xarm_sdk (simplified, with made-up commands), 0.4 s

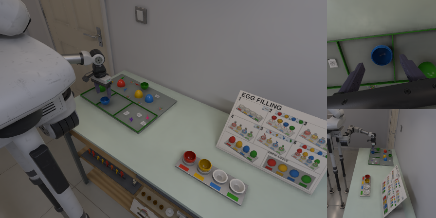R 603 227 87, 0 0 -100, -7 100 0, 75. Base. Camera 43 -550 761, 64 41 -65, 58 -82 5
arm.set_servo_cartesian([603.1, 227.0, 87.5, -179.9, 0.0, -175.8])
arm.set_gripper_position(582)
base.move(0.0, 0.0, 0.0)

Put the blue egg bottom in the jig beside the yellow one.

arm.set_servo_cartesian([604.3, 228.8, 47.6, -179.9, 0.0, -175.9])
arm.set_gripper_position(536)
base.move(-0.2, 0.2, 0.0)
